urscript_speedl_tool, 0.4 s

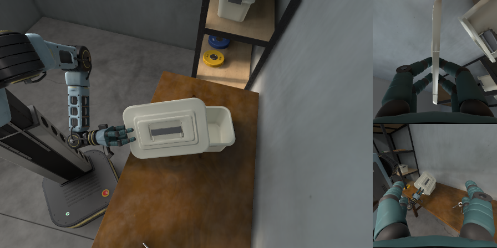R -517 346 -58, 89 9 44, 44 7 -90, 112, tips 19 -66 131, 19 66 131, -19 66 131, -19 -66 131. L -151 660 322, 96 -27 1, 18 66 73, 0, tips 19 4 129, 19 -7 130, -19 -8 130, -19 4 130. Camera 884, 7 87 49, 100 -8 0

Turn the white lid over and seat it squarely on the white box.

speedl(in_tool([0.000, 0.000, 0.000, 0.00, 0.00, 0.00]), a=5) # right
rq_move(0) # right
set_thumb([0.000, 0.000, 0.000]) # right
set_index([0.000, 0.000, 0.000]) # right
set_middle([0.000, 0.000, 0.000]) # right
set_ring([0.000, 0.000, 0.000]) # right
speedl(in_tool([-0.036, 0.115, 0.085, -0.05, -0.04, -1.22]), a=5) # left
rq_move(255) # left
set_thumb([0.000, 0.000, 0.000]) # left
set_index([0.000, 0.000, 0.000]) # left
set_middle([0.000, 0.000, 0.000]) # left
set_ring([0.000, 0.000, 0.000]) # left
